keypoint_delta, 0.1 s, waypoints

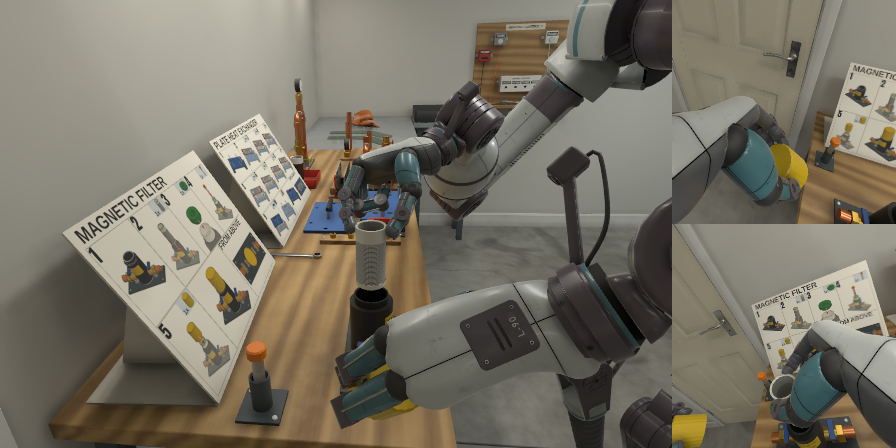R 44 239 565, -25 60 -76, -95 0 31, 23, tips 21 28 153, 22 88 155, 9 55 79. L 42 280 312, -29 77 57, 89 0 45, 50, tips 22 -23 153, 30 -92 154, 6 -94 154. Base. Camera 457, -1 39 92, 100 3 0

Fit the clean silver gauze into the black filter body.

R500507496485499504514499494t500509499i501491499m500500500 L500499501487500494515500507t501482497i499511498m501508498 B500500500
